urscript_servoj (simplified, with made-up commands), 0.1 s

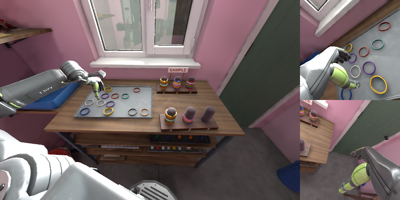R joints 117 69 -74 96 87 -98 26, 449 -384 355, 0 0 -100, 100 0 0, 96, tips 15 -12 123, 21 106 124, 4 106 125, -13 107 122, -28 104 102. L joints 107 94 -101 112 -116 71 -130, 419 501 122, -1 -1 -100, -88 -48 1, 74, tips 15 -2 125, 21 -91 126, 4 -91 125, -13 -92 122, -28 -93 108. Torso joints 316. Base. Head 23 43. Camera 97 33 510, 67 28 -68, 39 -92 0
right: servoj([2.0448, 1.2126, -1.2834, 1.6801, 1.5269, -1.7029, 0.4561])
right: rq_move(0)
right: set_thumb([0.015, -0.012, 0.123])
right: set_index([0.021, 0.106, 0.124])
right: set_middle([0.004, 0.106, 0.125])
right: set_ring([-0.013, 0.107, 0.122])
right: set_little([-0.028, 0.104, 0.102])
left: servoj([1.8645, 1.6433, -1.7671, 1.9567, -2.0266, 1.2350, -2.2712])
left: rq_move(58)
left: set_thumb([0.015, -0.002, 0.125])
left: set_index([0.021, -0.091, 0.126])
left: set_middle([0.004, -0.091, 0.125])
left: set_ring([-0.013, -0.092, 0.122])
left: set_little([-0.028, -0.093, 0.108])
set_torso([0.316])
set_base([0.000, 0.000, 0.0000])
set_head([0.3990, 0.7510])

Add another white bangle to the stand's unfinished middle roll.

right: servoj([2.0512, 1.2057, -1.2817, 1.6711, 1.5270, -1.7107, 0.4536])
left: servoj([1.8621, 1.7035, -1.8172, 1.8400, -1.9901, 1.1084, -2.4393])
left: rq_move(57)
left: set_index([0.021, -0.092, 0.126])
left: set_middle([0.004, -0.092, 0.125])
left: set_ring([-0.012, -0.092, 0.122])
set_torso([0.313])
set_base([0.000, 0.000, 0.0001])
